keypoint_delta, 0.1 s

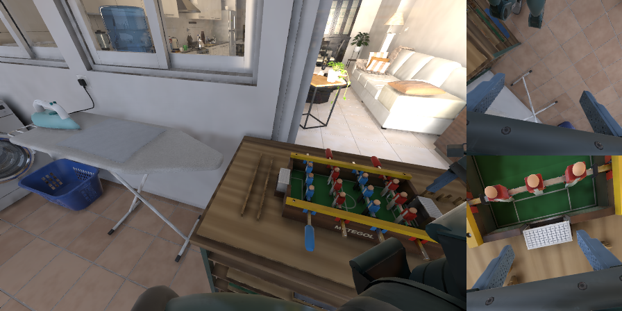R 567 376 281, -15 99 5, 32 0 95, 92. L -304 89 47, 0 100 0, -93 0 -38, 110. Base. Head -22 38. Camera 482, 0 61 79, 100 0 0

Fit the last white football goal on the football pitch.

R496459488499500501499499501 L500500500 B500500500 E501500
